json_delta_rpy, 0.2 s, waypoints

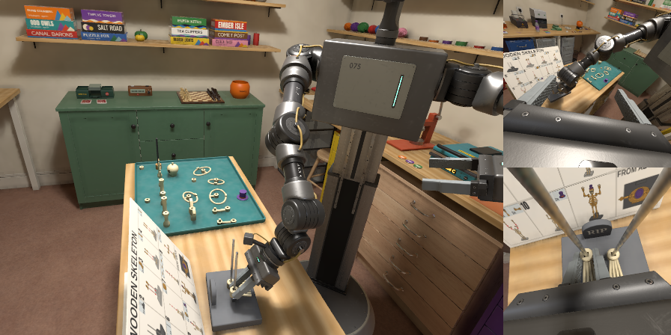R 661 -168 67, 45 -49 -74, -74 -68 0, 21. L 527 183 467, -13 -95 -28, -99 13 0, 110. Base. Camera 1179 77 726, -81 -36 -45, -44 89 8

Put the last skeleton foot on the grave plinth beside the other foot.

{"right": {"position": {"x": -0.2, "y": 0.8, "z": -12.4}, "rotation": {"roll": 0.2, "pitch": -0.3, "yaw": 0.3}, "grip": 0.11}, "left": {"position": {"x": -0.4, "y": -0.2, "z": -0.1}}}
